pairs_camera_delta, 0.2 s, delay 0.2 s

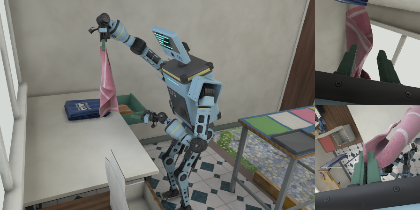R -354 -367 1662, 5 99 -16, -20 17 97, 3. L -165 72 1796, -96 -8 25, -27 38 -89, 38. Base. Camera 1769, 6 -91 -40

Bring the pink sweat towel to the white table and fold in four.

R: position x=+0 y=+0 z=+0 rotation rx=-0.1 ry=+0.0 rz=+0.0 grip=-2 | L: position x=-11 y=-3 z=-4 rotation rx=-0.2 ry=+2.7 rz=+1.2 | base forward=+0 left=+0 turn_left=+0.0
